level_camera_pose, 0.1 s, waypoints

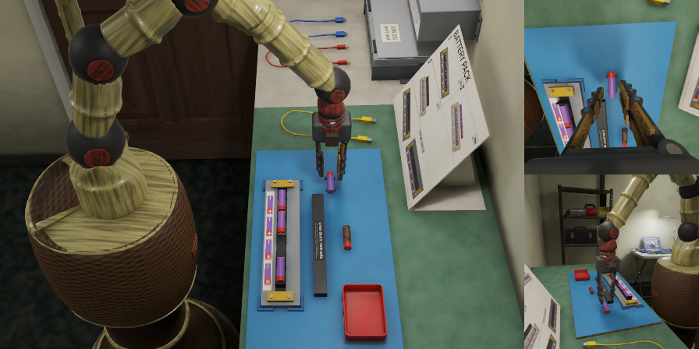R 97 1247 1145, 0 100 0, 100 0 -3, 33. Camera 1320, -5 74 67, 100 6 0
R524812536500600500600500497033

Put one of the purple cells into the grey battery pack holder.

R524819537499600500600501497030
